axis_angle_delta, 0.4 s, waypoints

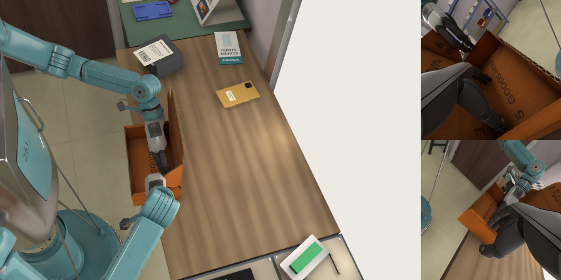R 386 -114 881, 9 0 -100, 11 99 1, 48, tips 13 20 124, 21 83 126, 4 83 125. L 430 57 814, 15 -3 -99, 5 100 -3, 96, tips 11 11 123, 21 -100 126, 4 -100 125. Base. Camera 330 -554 1883, 21 49 -84, 95 -29 6

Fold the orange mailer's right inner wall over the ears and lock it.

right position: 0.1 -0.2 -1.6; rotation: -0.75 0.65 -0.05 0.5; gripper: 4.8; thumb: 0.0 0.1 -0.1; index: -0.1 0.0 -0.1; middle: -0.1 0.1 0.1
left position: -0.2 0.2 -1.1; rotation: 0.78 0.61 0.18 1.1; gripper: 9.3; thumb: 0.4 -0.3 0.1; index: 0.1 -0.2 -0.1; middle: 0.0 -0.1 0.0
base: 0.0 0.0 0.0
